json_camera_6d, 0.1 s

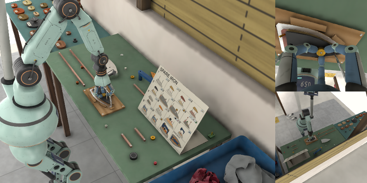R -194 23 1886, 3 81 59, 25 56 -79, 22, tips 0 -19 132, 16 9 132, -16 11 131. Base. Camera 1246, 0 -78 -63
{"arm": {"position": [-0.194, 0.023, 1.886], "rotation": [0.967, -0.176, 0.183, 0.251, 0.564, -0.787], "gripper": 0.022, "thumb": [0.000, -0.019, 0.132], "index": [0.016, 0.009, 0.132], "middle": [-0.016, 0.011, 0.131]}, "base": [0.000, 0.000, 0.000]}

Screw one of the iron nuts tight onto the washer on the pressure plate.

{"arm": {"position": [-0.195, 0.023, 1.886], "rotation": [0.729, -0.423, 0.537, 0.683, 0.411, -0.604], "gripper": 0.023, "thumb": [0.000, -0.020, 0.132], "index": [0.017, 0.009, 0.131], "middle": [-0.016, 0.011, 0.131]}, "base": [0.000, 0.000, 0.000]}
